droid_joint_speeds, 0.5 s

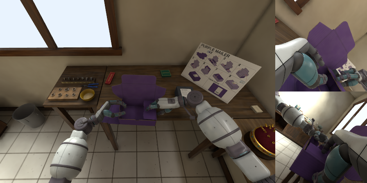R joints 22 36 -22 101 101 -65 -78, 541 -102 70, 11 53 -84, 0 85 53, 45, tips 21 14 153, 21 104 154, 9 54 93. L joints 5 16 -3 96 111 -51 -14, 547 90 86, -4 -100 -6, -99 5 -16, 27, tips 21 -34 153, 30 -82 154, 6 -82 154. Torso joints 550. Base. Head 0 49. Camera 129 0 728, 66 0 -75, 0 -100 0

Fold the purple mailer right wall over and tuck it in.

[0.16, 0.09, -0.25, 0.20, -0.54, 0.03, 0.51, 0.69, 0.000, 0.015, 0.000, 0.001, -0.007, 0.000, 0.000, 0.000, 0.000, 0.00, 0.00, 0.00, 0.00, 0.00, 0.00, 0.00, 0.74, 0.000, 0.000, 0.000, 0.000, 0.000, 0.000, 0.000, 0.000, 0.000, 0.000, 0.000, 0.000, 0.000, 0.00, 0.00]
